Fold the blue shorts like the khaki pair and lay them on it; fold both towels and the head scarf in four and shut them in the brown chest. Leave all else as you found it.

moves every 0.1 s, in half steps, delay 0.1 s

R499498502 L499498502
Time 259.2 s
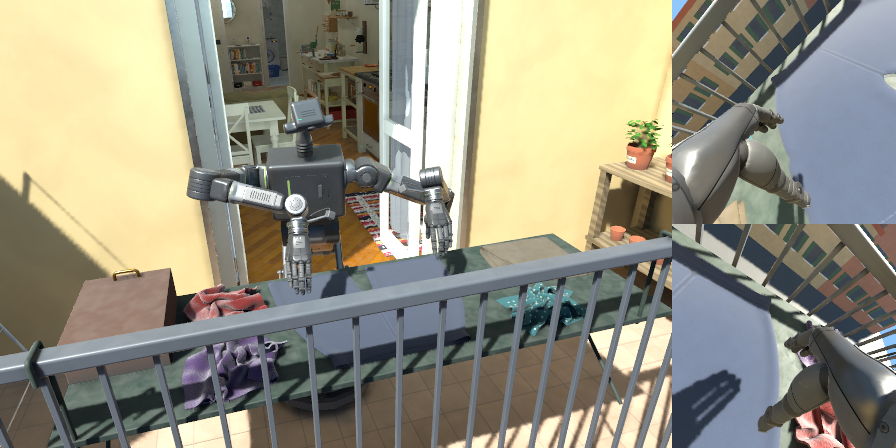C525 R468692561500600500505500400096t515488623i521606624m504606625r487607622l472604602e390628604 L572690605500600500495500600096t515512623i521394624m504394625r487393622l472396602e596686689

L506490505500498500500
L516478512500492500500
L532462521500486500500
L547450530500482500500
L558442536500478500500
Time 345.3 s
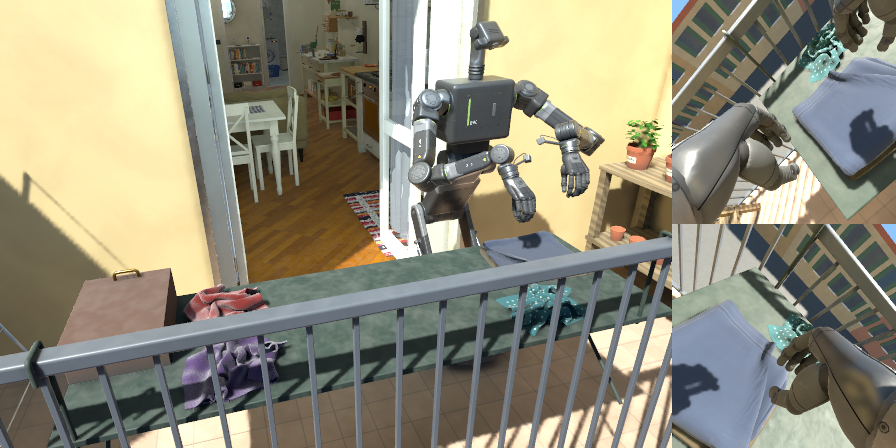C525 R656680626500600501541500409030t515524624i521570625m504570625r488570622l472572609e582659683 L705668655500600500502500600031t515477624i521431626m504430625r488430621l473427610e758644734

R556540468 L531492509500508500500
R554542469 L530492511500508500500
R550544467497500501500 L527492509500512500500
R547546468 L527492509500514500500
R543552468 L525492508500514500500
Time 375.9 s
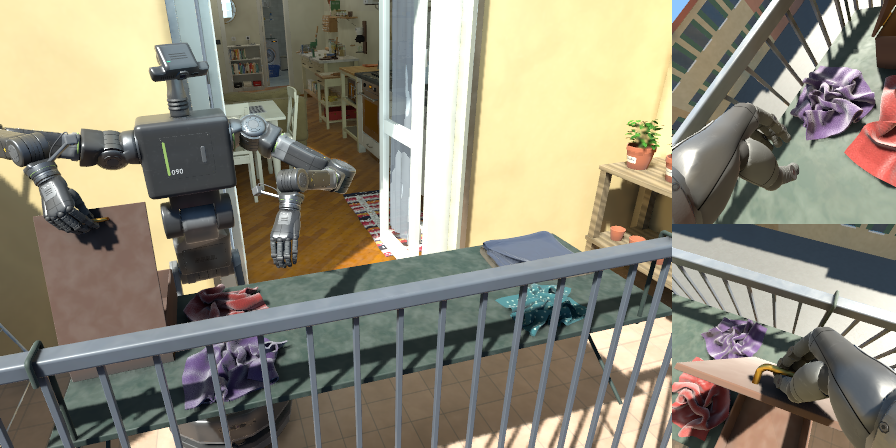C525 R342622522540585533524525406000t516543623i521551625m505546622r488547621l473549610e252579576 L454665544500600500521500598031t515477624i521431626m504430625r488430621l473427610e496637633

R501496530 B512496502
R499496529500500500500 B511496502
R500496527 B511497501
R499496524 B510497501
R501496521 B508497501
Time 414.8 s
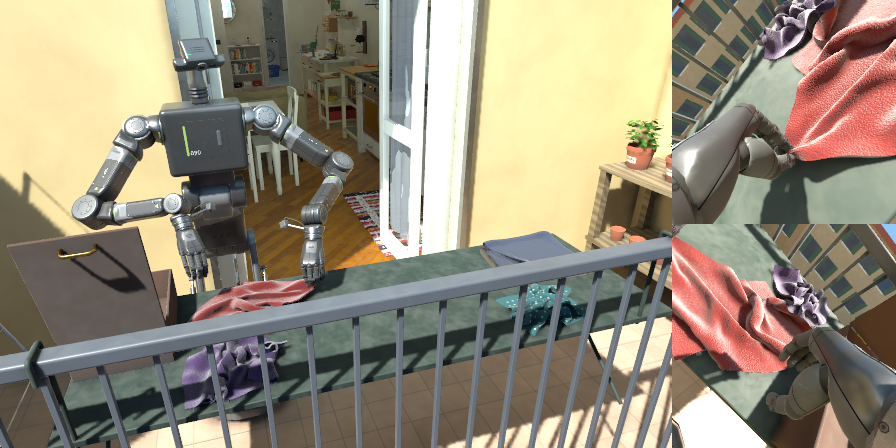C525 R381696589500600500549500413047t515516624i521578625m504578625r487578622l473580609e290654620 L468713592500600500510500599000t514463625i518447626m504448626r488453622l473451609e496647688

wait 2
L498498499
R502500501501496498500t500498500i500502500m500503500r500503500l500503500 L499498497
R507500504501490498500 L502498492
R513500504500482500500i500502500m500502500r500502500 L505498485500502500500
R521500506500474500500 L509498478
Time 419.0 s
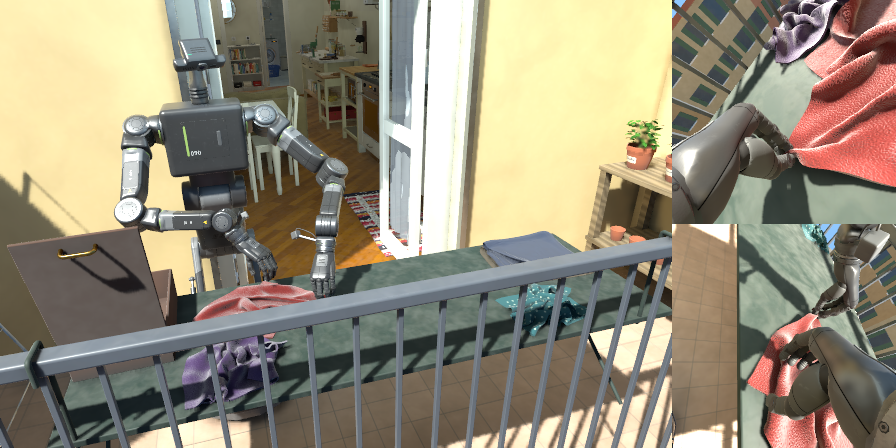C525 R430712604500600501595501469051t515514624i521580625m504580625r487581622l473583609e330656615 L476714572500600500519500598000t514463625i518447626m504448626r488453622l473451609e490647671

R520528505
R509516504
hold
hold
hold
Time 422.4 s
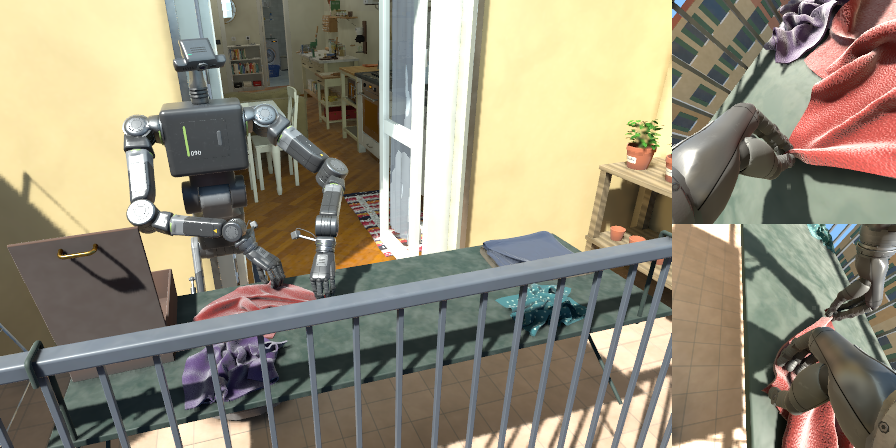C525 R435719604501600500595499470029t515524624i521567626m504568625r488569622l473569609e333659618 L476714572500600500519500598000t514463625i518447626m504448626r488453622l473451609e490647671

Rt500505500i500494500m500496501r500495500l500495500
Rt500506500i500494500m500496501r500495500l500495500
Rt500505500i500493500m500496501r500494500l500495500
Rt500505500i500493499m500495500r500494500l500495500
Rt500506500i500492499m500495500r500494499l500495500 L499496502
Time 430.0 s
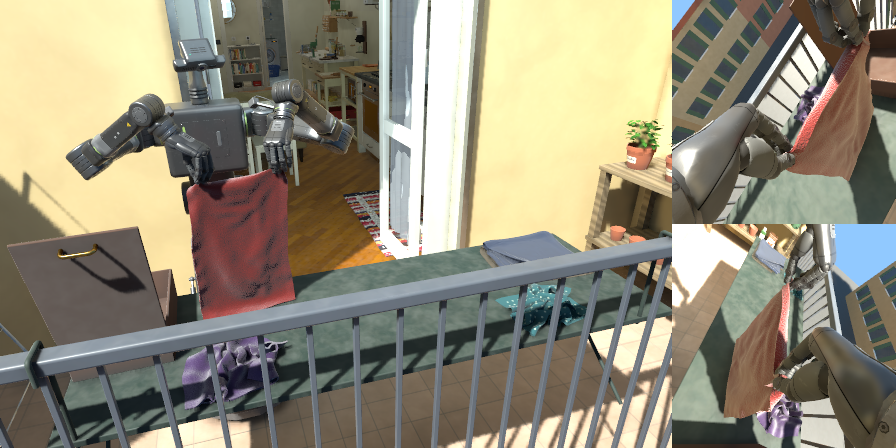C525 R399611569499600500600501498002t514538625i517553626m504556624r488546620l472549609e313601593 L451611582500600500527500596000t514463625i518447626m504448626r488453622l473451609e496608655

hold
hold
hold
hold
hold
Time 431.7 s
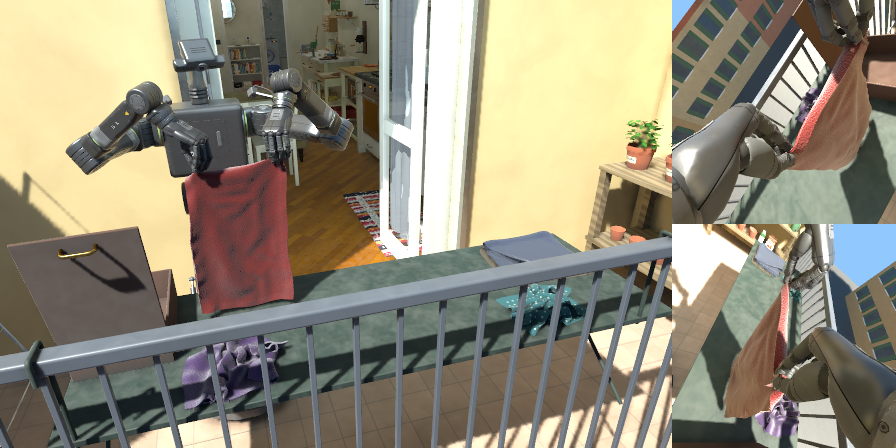C525 R398601572499600500600501498002t514538625i517553626m504556624r488546620l472549609e315595593 L450601586500600500527500596000t514463625i518447626m504448626r488453622l473451609e496603653

R483464552e480478504 L485464553
R482476558 L484474559e517480524
R482486563 L484486564e522480533
R482490563 L484488564e520482532
R485490553 L485490553e516492526
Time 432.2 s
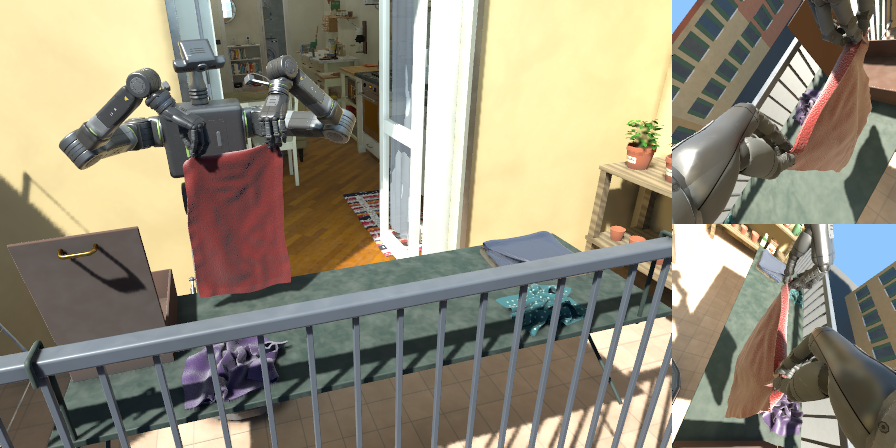C525 R395595586499600500600501498002t514538625i517553626m504556624r488546620l472549609e309592594 L447595600501600500527500596000t514463625i518447626m504448626r488453622l473451609e499598659

R488498538 L488496538
R492498521 L492500521
L496500507
L499498502
hold
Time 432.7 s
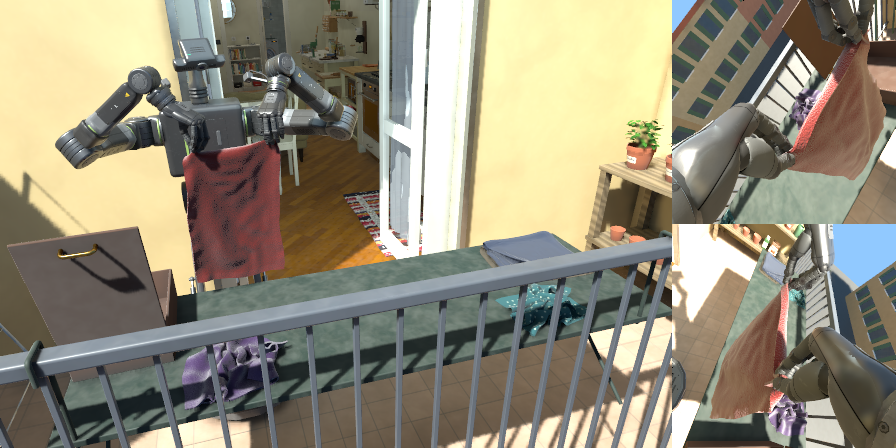C525 R393595591499600500600501498002t514538625i517553626m504556624r488546620l472549609e308592595 L445595604500600500527500596000t514463625i518447626m504448626r488453622l473451609e500598661

hold
hold
hold
R496498503
R496498503 L496498503
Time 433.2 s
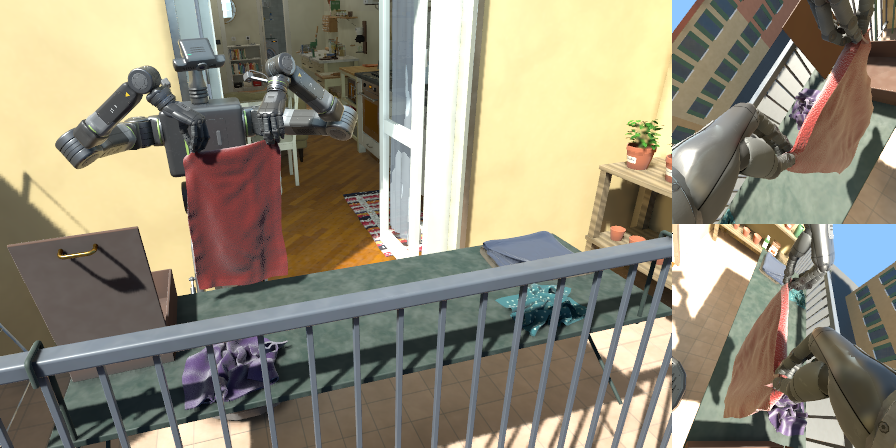C525 R393595591499600500600501498002t514538625i517553626m504556624r488546620l472549609e308592595 L445595605500600500527500596000t514463625i518447626m504448626r488453622l473451609e500598661

hold
hold
hold
hold
B500504500
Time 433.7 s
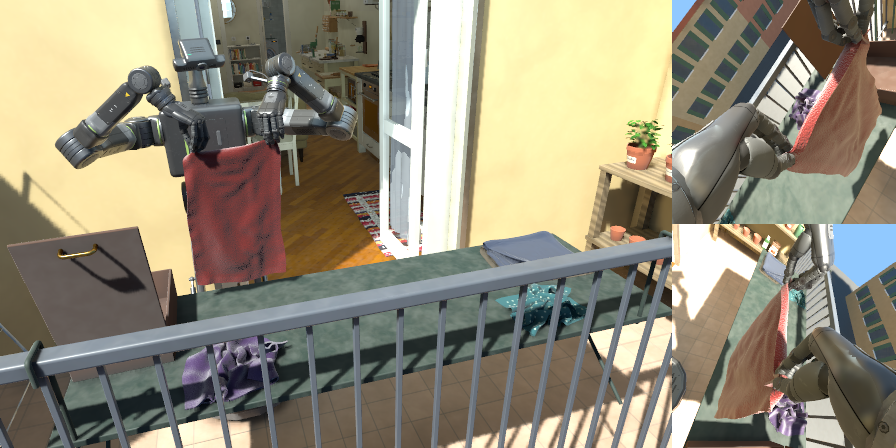C525 R393595592499600500600501498002t514538625i517553626m504556624r488546620l472549609e308592595 L445595605500600500527500596000t514463625i518447626m504448626r488453622l473451609e500598661

B500512500
B500523500
B500533501
B500543501
B499550501
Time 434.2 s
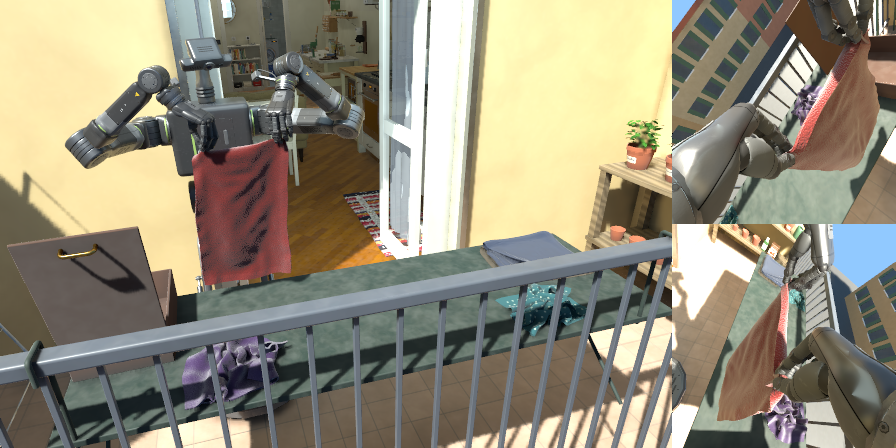C525 R405595594500600500600500499002t514538625i517553626m504556624r488546620l472549609e320592597 L457595608501600500527500596000t514463625i518447626m504448626r488453622l473451609e513598665

B499556500
B500559501
L495496502 B500562501
B500561501
B499559501
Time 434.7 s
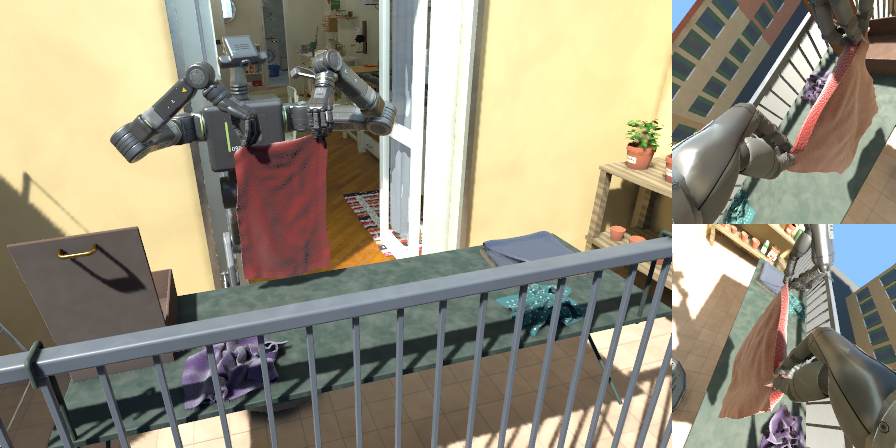C525 R436595602499600500600501499002t514538625i517553626m504556624r488546620l472549609e350592605 L487595615500600500526500596000t514463625i518447626m504448626r488453622l473451609e542598672

B500555501
B500549501
B500542500
B499533500
B500522500
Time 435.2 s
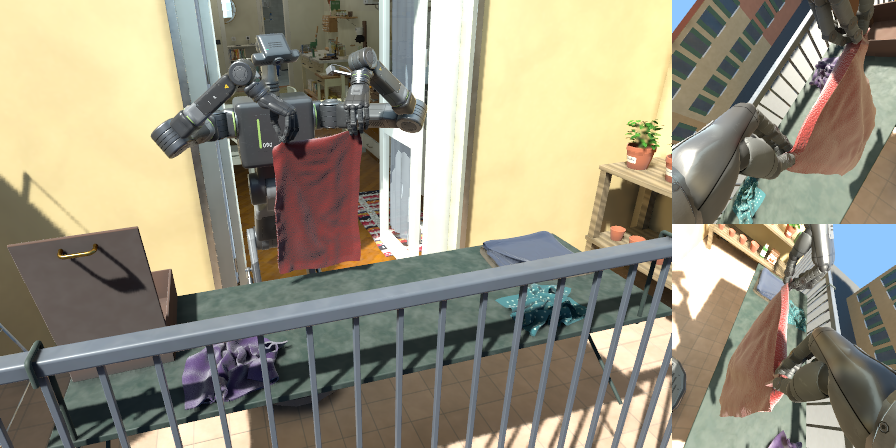C525 R460595608499600500600501499002t514538625i517553626m504556624r488546620l472549609e373592611 L512595622500600500526500597000t514463625i518447626m504448626r488453622l473451609e566597678

B500511501
hold
hold
hold
hold
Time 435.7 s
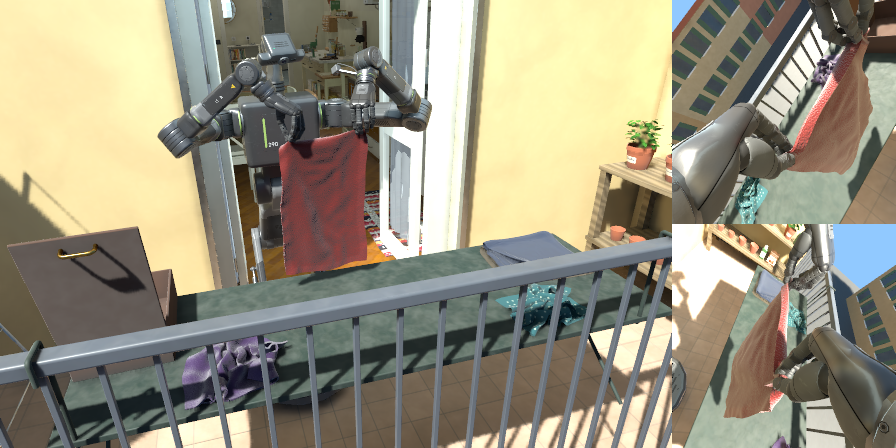C525 R461595608500600500600500499002t514538625i517553626m504556624r488546620l472549609e376592611 L513595622501600500526500597000t514463625i518447626m504448626r488453622l473451609e568597679

hold
hold
hold
hold
hold
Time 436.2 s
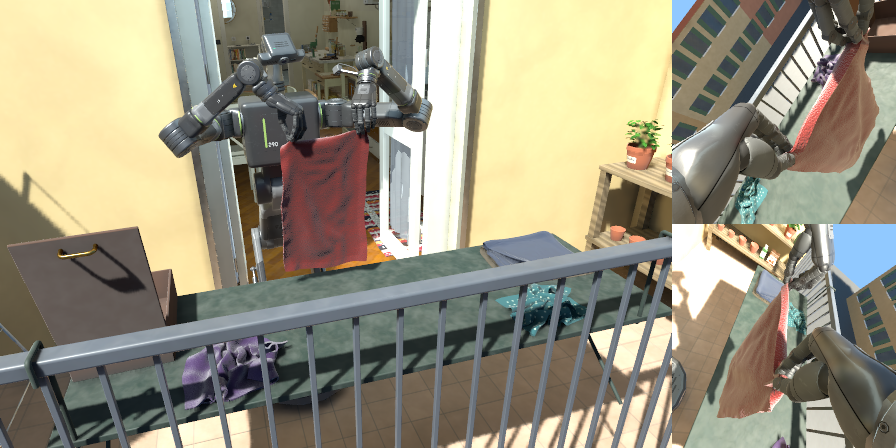C525 R462595609499600500600501499002t514538625i517553626m504556624r488546620l472549609e376592611 L514595622500600500526500597000t514463625i518447626m504448626r488453622l473451609e569598679

hold
hold
hold
hold
hold
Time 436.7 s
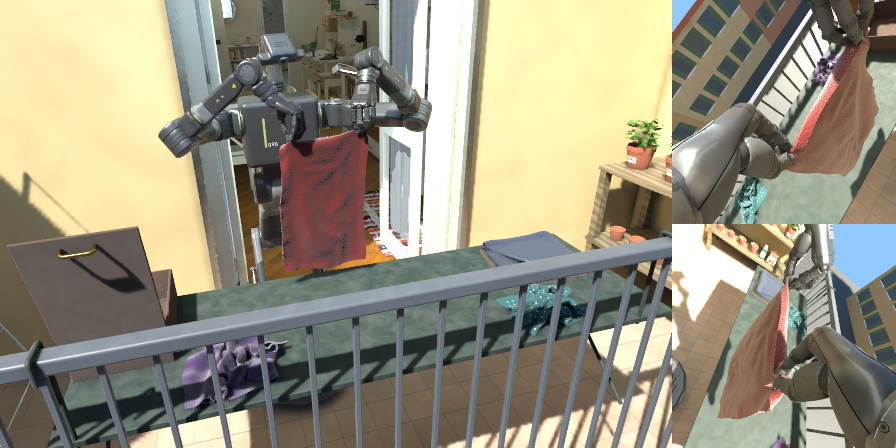C525 R462595609499600500600501499002t514538625i517553626m504556624r488546620l472549609e376592611 L514595622500600500526500597000t514463625i518447626m504448626r488453622l473451609e569598679

hold
hold
hold
hold
hold
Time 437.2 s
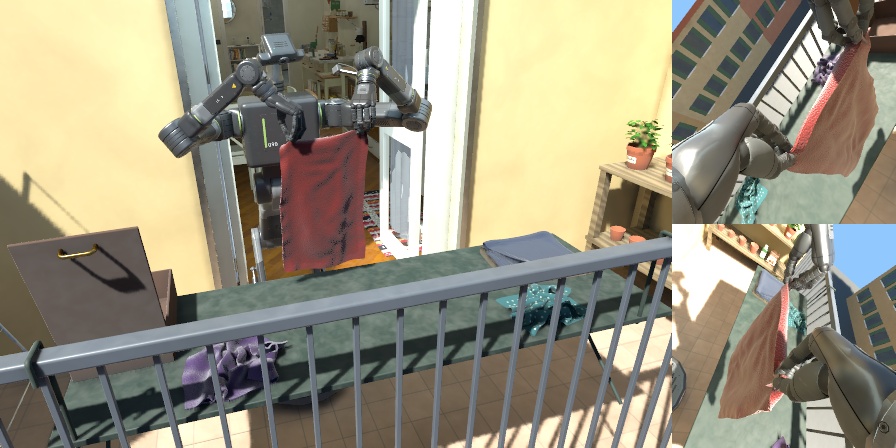C525 R462595609499600500600501499002t514538625i517553626m504556624r488546620l472549609e376592611 L514595622500600500526500597000t514463625i518447626m504448626r488453622l473451609e569598679

hold
hold
hold
hold
hold
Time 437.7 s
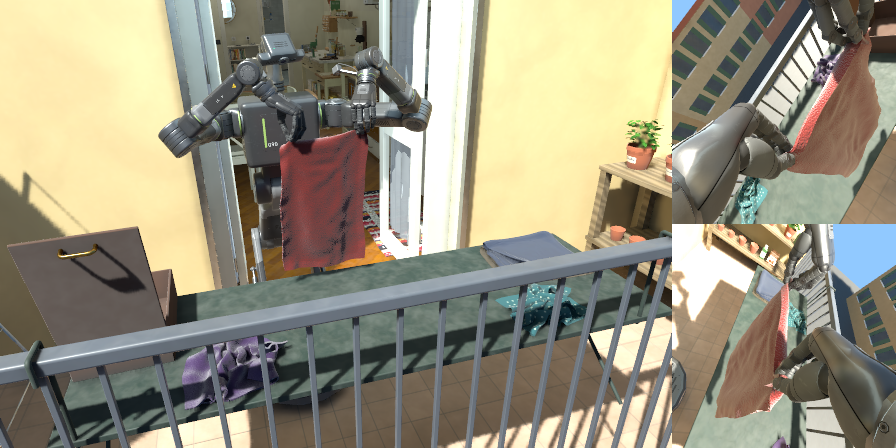C525 R462595609499600500600501499002t514538625i517553626m504556624r488546620l472549609e376592611 L514595622500600500526500597000t514463625i518447626m504448626r488453622l473451609e569598679

hold
hold
hold
hold
hold
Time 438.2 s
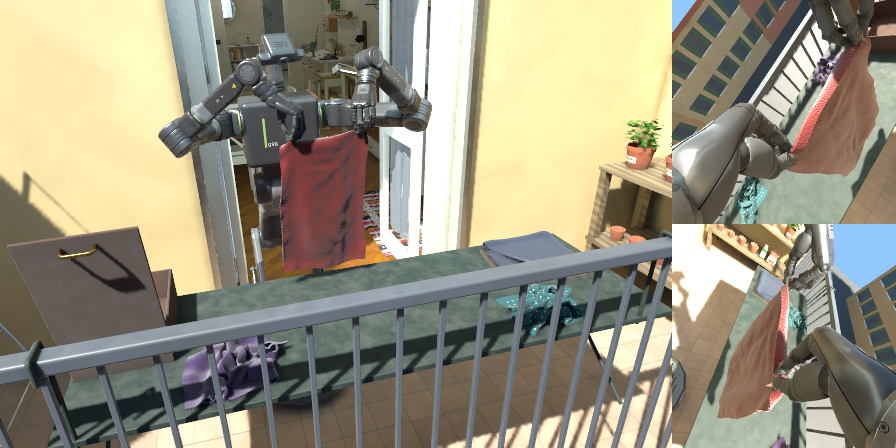C525 R462595609499600500600501499002t514538625i517553626m504556624r488546620l472549609e376592611 L514595622500600500526500597000t514463625i518447626m504448626r488453622l473451609e569598679

hold
hold
hold
hold
hold
hold
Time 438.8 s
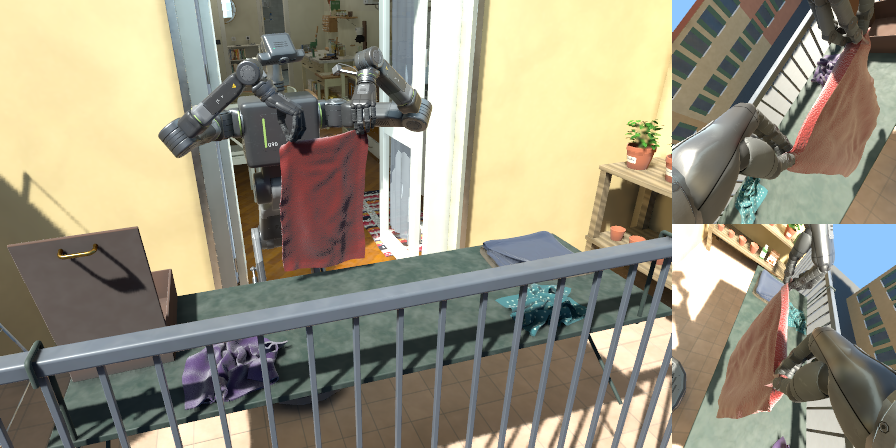C525 R462595609499600500600501499002t514538625i517553626m504556624r488546620l472549609e376592611 L514595622500600500526500597000t514463625i518447626m504448626r488453622l473451609e569598679

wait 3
R496506513 L496506512
R493516523500502500500 L495516520500502500500
R489534530 L494532526500504500500
R489548530499504497500 L493546523500506500500
R494558513 L496558509
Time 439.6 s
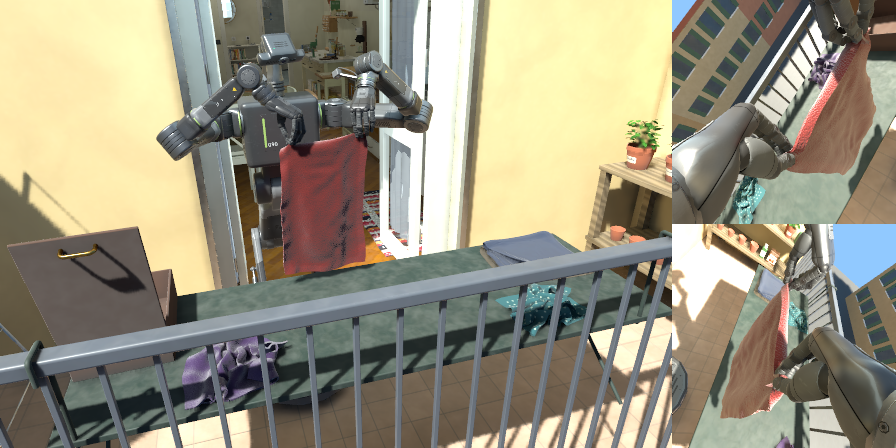C525 R461601614500600500600500498002t514538625i517553626m504556624r488546620l472549609e373596611 L513601626500600500528500596000t514463625i518447626m504448626r488453622l473451609e571601683

R499558488500502500500 L502558487
R506550465502502501500 L506550465
R509538451500504500500 L510538449
R512526441500506500500 L512526441
R512520436498506499500 L513518437
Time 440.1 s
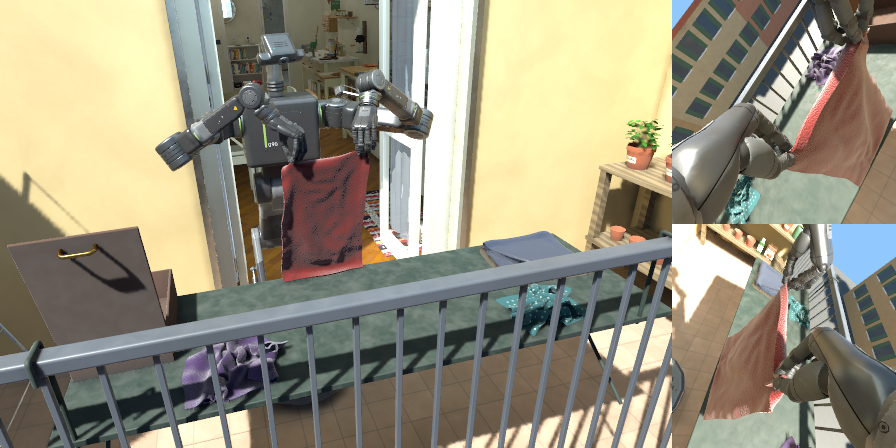C525 R463613605500600500600500495002t514538625i517553626m504556624r488546620l472549609e372603611 L515613617500600501529499596000t514463625i518447626m504448626r488453622l473451609e571608683

R512518439498506499500 L512518439
R512522441498506499500 L512522441
R510530445500508500500 L512530444
R509536446500508500500 L511536447
R510542449500508500500 L511542452
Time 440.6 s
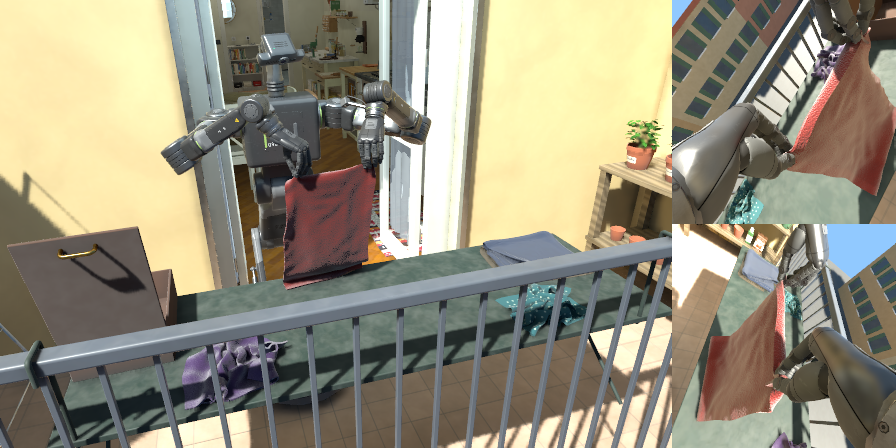C525 R466620590500600501599500489002t514538625i517553626m504556624r488546620l472549609e376607611 L519620602500600501529499596000t514463625i518447626m504448626r488453622l473451609e567611678

R509544451498508499500 L510544453
R509548455498508499500e509514500 L510548453
R508548457498508499500 L509546455
R507546454500510500500 L509546455
R508546453500510500500 L509546455
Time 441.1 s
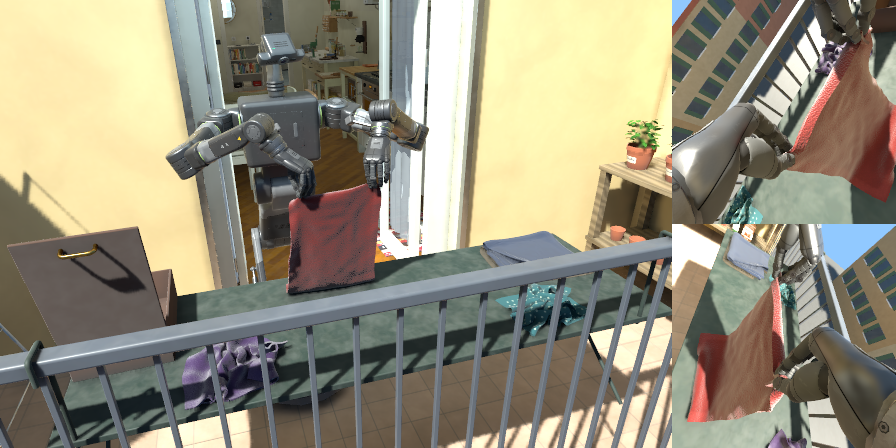C525 R469632578500600500598500482002t514538625i517553626m504556625r488546620l472549609e379611611 L521632590500600501529499596000t514463625i518447626m504448626r488453622l473451609e564617674

R508546453500512500500 L510544453
R510546453498512499500 L510546453
R510544453497512501500 L510546453
R509544455497510501500 L509544455
R507546454498512499500 L509544455
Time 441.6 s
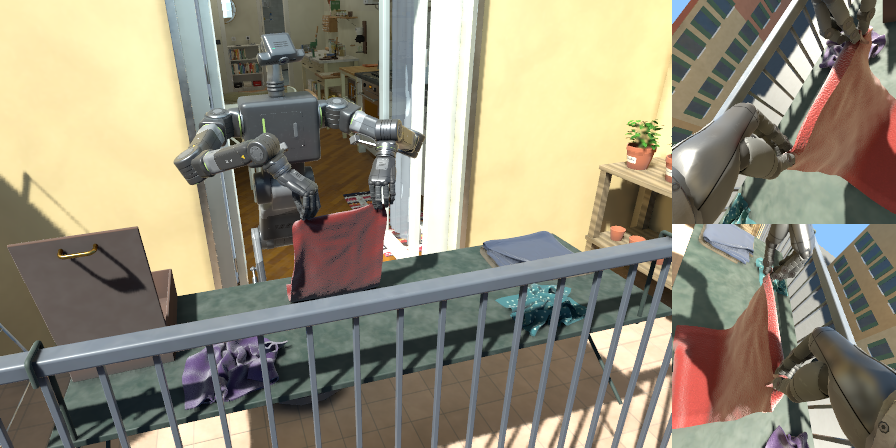C525 R472644566500600500596500473002t514538625i517553626m504556625r488546620l472549609e385615611 L524644578500600501529499596000t514463625i518447626m504448626r488453622l473451609e559621669

R507546454500512500500 L509546455
R507546454500512500500 L509546455
R509548455498512499500 L512546454
R509548455498512499500 L511546456
R508546457498512499500 L508546457
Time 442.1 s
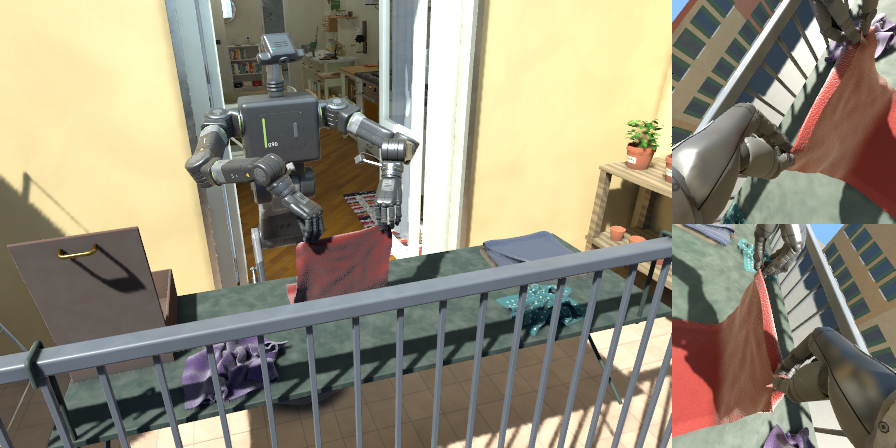C525 R475656554500600500593500463002t513538625i517553626m504556625r488546620l472549609e393618612 L527656566500600501529499596000t514463625i518447626m504448626r488453622l473451609e552624663

R506536465500510500500 L506538465
R504526475500508500500 L505526476
R500512487 L504512488
R497502496497502501500 L499502497
hold
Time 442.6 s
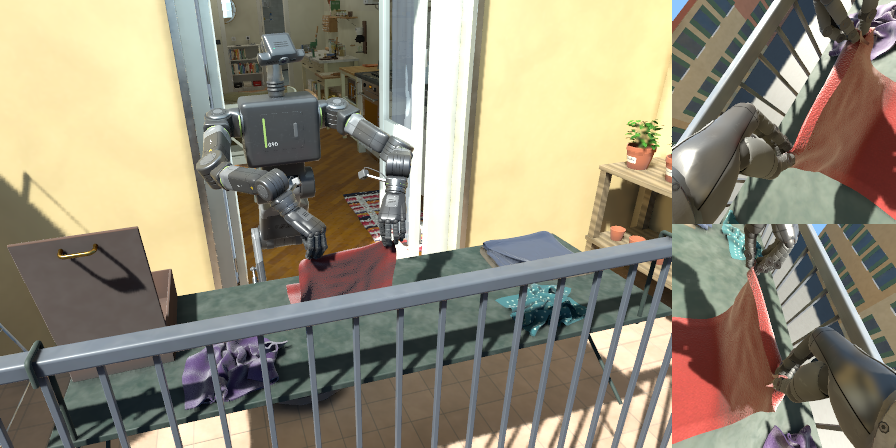C525 R476662548500600500591500458002t513538625i517553626m504556625r488546620l472549609e400619612 L528662560500600500529499596000t514462625i518447626m504448626r488453622l473451609e548625659

hold
hold
hold
hold
hold
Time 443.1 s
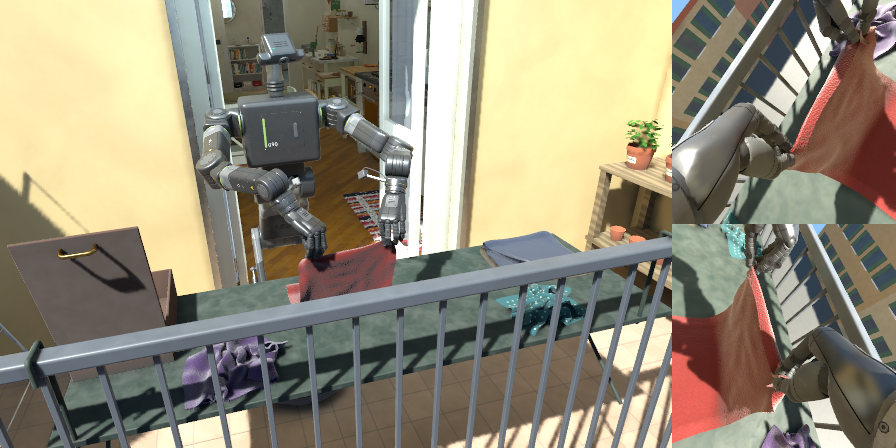C525 R476662548500600500591500458002t513538625i517553626m504556625r488546620l472549609e400619612 L528662560500600500529500596000t514462625i518447626m504448626r488453622l473451609e548625659

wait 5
B502500500
B509500500
B522500500
B535499500
B543499500
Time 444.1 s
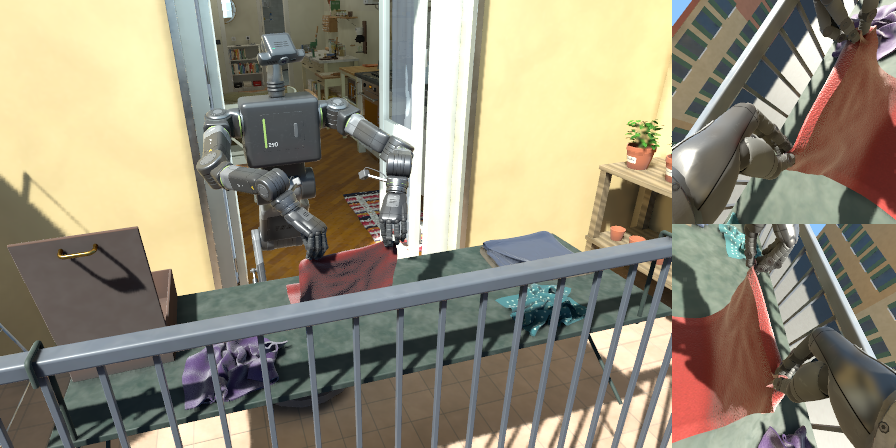C525 R478661542500600499591500458002t513538625i517553626m504556625r488546620l472549609e402619605 L530661554500600500529500596000t514462625i518447626m504448626r488453622l473451609e549625651

B544499501
B539500501
B529500500
B515500500
hold
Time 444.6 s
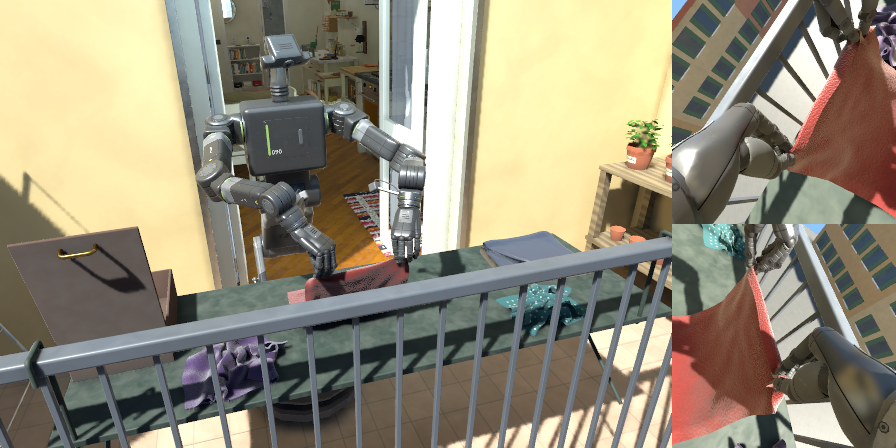C525 R482663522500600500591500458002t513538625i517553626m504556625r488546620l472549609e405619588 L535663535500600501529499596000t514462625i518447626m504448626r488453622l473451609e554625635

hold
hold
hold
hold
hold
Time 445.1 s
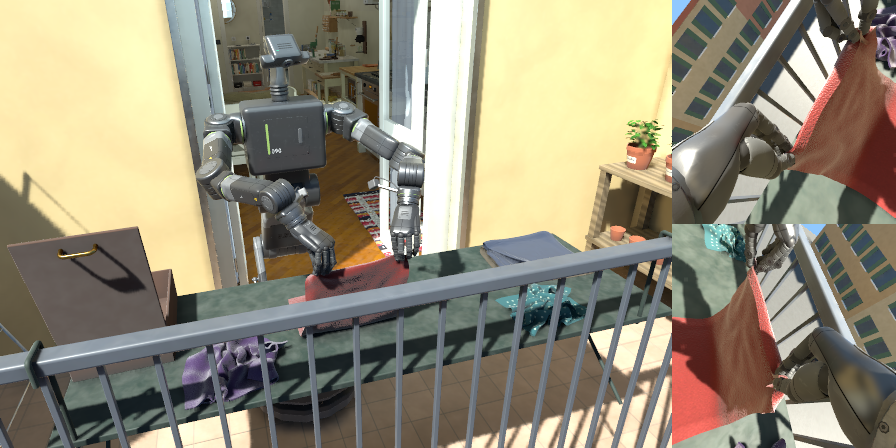C525 R482663524500600500591500458002t513538625i517553626m504556625r488546620l472549609e406619588 L534662537500600500529500596000t514462625i518447626m504448626r488453622l473451609e553625635

hold
hold
hold
hold
hold
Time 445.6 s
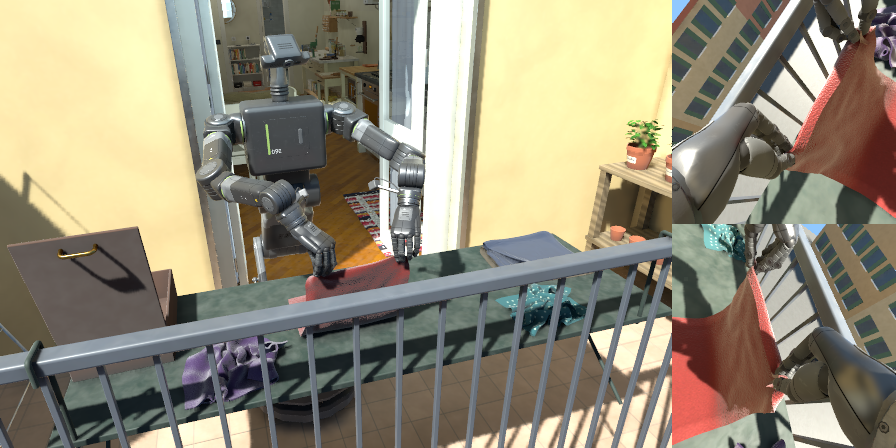C525 R482662524500600500591500458002t513538625i517553626m504556625r488546620l472549609e405619588 L534662537500600500529500596000t514462625i518447626m504448626r488453622l473451609e554625635

hold
hold
R498496504
hold
hold
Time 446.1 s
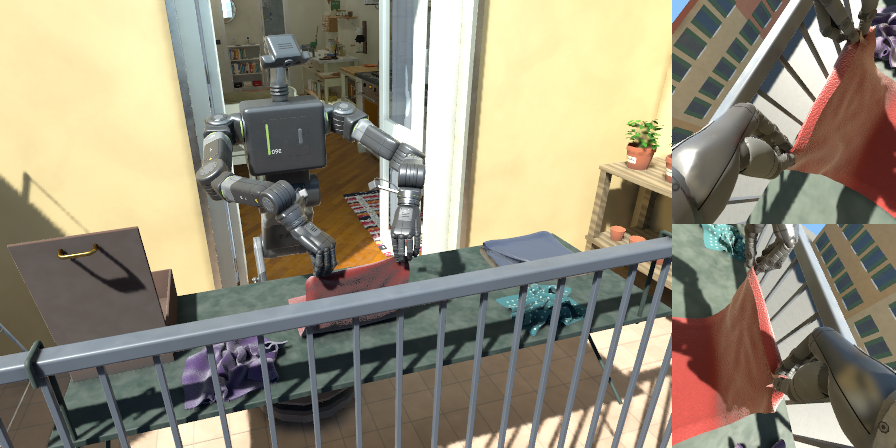C525 R482662524500600500591500458002t513538625i517553626m504556625r488546620l472549609e405619588 L534662537500600500529500596000t514462625i518447626m504448626r488453622l473451609e554625635

hold
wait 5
R495506511500496500500 L495506511
R492516521500494500500 L493516523
R488528532500490500500 L488528538
R486534542500486500500 L486532547
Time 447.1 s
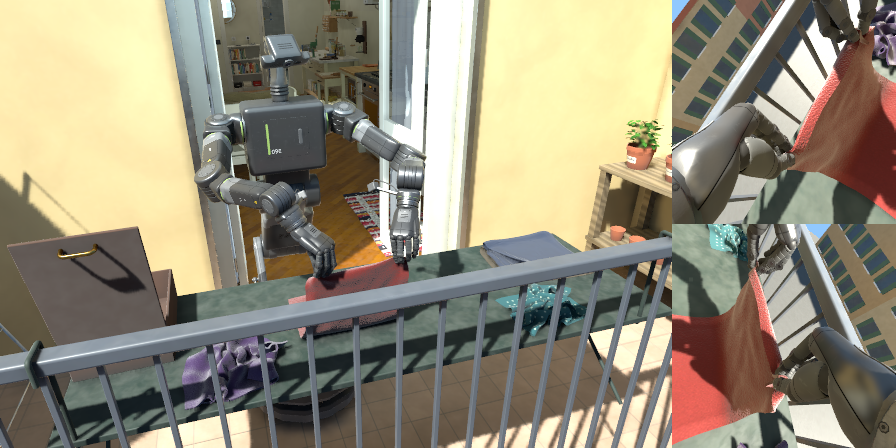C525 R481665527500600500592500462002t513538625i517553626m504556625r488546620l472549609e402622588 L533666540500600500529500596000t514462625i518447626m504448626r488453622l473451609e556628639

R484538550500484500500 L484538555
R483536552500486500500 L485536557
R482534554500486500500 L484532559
R483532556502486501500 L485530557
R484532559502488501500 L484530559
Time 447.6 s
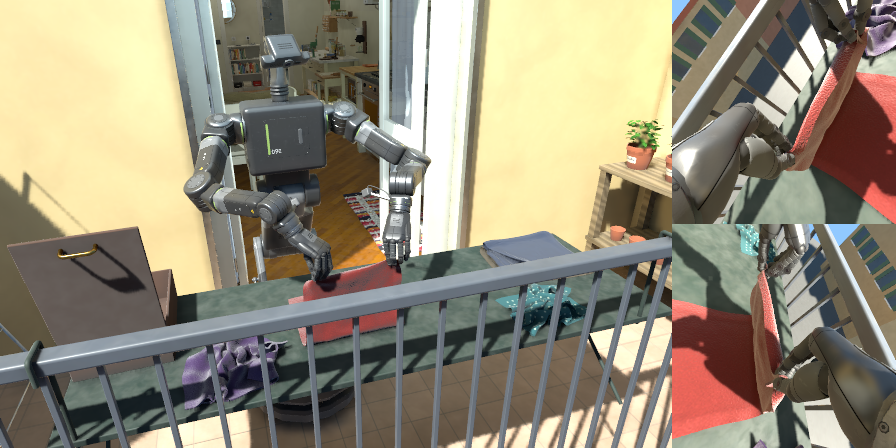C525 R478675540500600500597500474002t514538625i517553626m504556625r488546620l472549609e392630591 L530675554500600500529500596000t514462625i518447626m504448626r488453622l473451609e562635650

R485530557501488498500 L485532557
R483534556501488498500 L485534557
R484536555500488500500e467520513 L486536555
R485538553502488501500 L486538555
R486538551500486500500 L487538554
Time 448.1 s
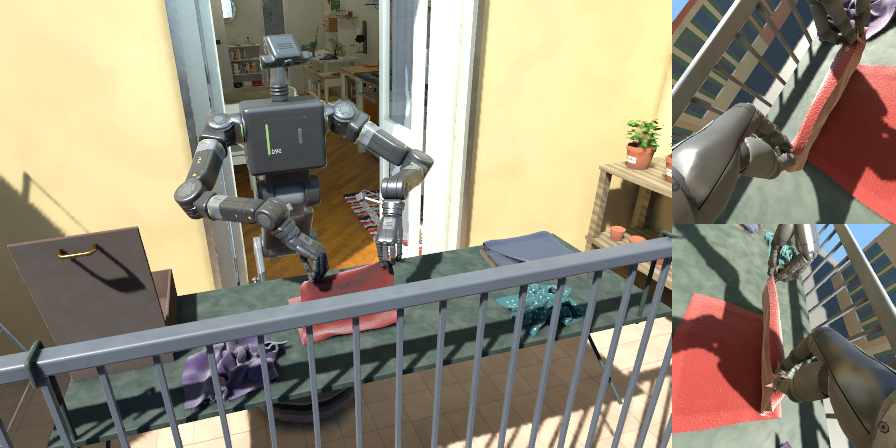C525 R474684553500600500599500484002t514538625i517553626m504556625r488546620l472549609e383636594 L526684567500600500529500596000t514462625i518447626m504448626r488453622l473451609e567640661

R486542551500486500500 L486540551
R487544549500488500500 L487542549
R488546547502488501500 L488546547
R487546545500488500500 L488546547
R486548542500490500500 L487548545e506510532
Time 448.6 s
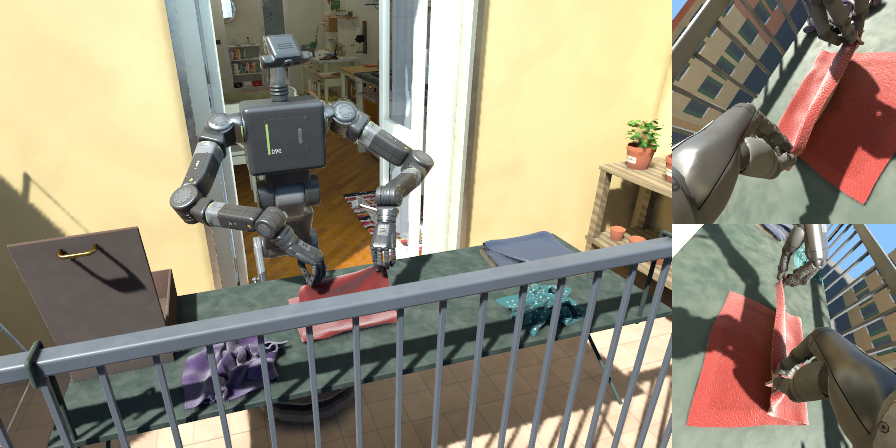C525 R472695565500600500600500495002t514538625i517553626m504556625r488546620l472549609e378643599 L523695579500600500529500596000t514462625i518447626m504448626r488453622l473451609e569643671

R486550542500492500500 L488550543
R489552539500492500500 L487552540
R490552538500492500500 L489554539
R488556537500492500500 L490554538
R490552533500492500500 L491552536
